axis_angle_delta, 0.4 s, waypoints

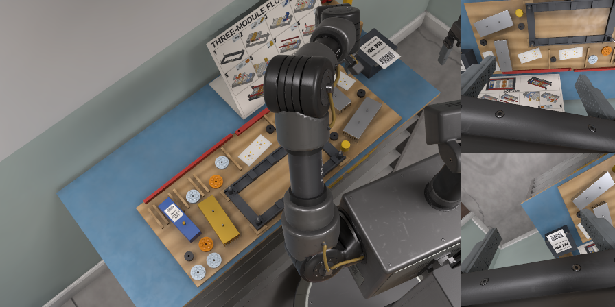R 405 -340 362, 0 0 -100, 0 100 0, 110. L 458 32 412, 0 0 -100, 0 100 0, 110. Base. Camera -154 446 1499, 43 -10 -90, -39 -92 -9

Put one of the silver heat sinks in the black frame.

right position: -0.1 0.0 0.0; rotation: -0.61 -0.80 0.02 0.1
left position: -0.1 0.0 0.0; rotation: -0.30 -0.94 -0.18 0.1
base: 0.0 0.0 13.4
